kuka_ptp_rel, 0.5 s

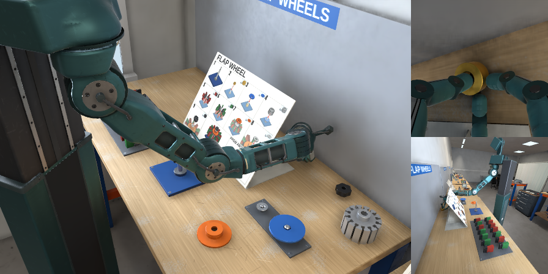R joints -46 37 56 65 -51 108, 407 541 14, -4 53 -85, 7 -84 -53, 19, tips 0 -18 152, 16 9 152, -15 9 152. Torso joints 642. Base. Camera 529 -500 765, -33 76 -56, 91 41 0

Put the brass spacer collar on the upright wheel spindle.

PTP_REL {A1 -0.02, A2 -0.02, A3 -0.25, A4 0.17, A5 0.13, A6 -0.30}
GRIP(10.5)
SET_thumb({thumb_x 0.0, thumb_y 5.0, thumb_z -0.4})
SET_index({index_x -3.8, index_y -2.4, index_z 0.1})
SET_middle({middle_x 4.5, middle_y -1.9, middle_z -0.1})
